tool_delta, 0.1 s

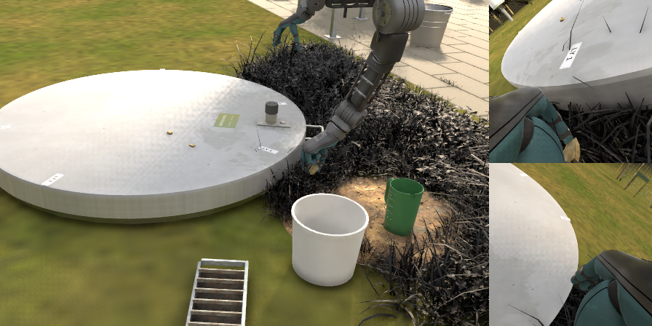R 185 474 1952, 0 100 0, -78 0 63, 96, tips 15 -12 123, 21 106 124, 4 106 125, -13 107 122. L 239 730 1371, 1 100 0, 99 -1 16, 11, tips 15 -27 124, 15 -62 125, 6 -44 66, -11 -41 58. Base. Camera 801, 1 46 89, 100 -3 0

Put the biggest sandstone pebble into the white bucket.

R500500500 L500500499500500500489t500495499i500505499m500500500r500500500 B500500500
